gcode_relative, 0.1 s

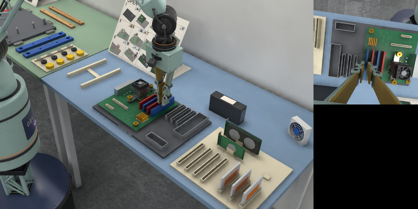R 720 -38 861, 0 0 -100, -72 70 0, 12. Base. Camera 700 -1223 1744, 0 79 -61, 100 1 1

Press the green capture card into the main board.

G91 G1 X6.0 Y-6.0 Z8.3 A0.0 B-0.1 C-2.5 S12.0
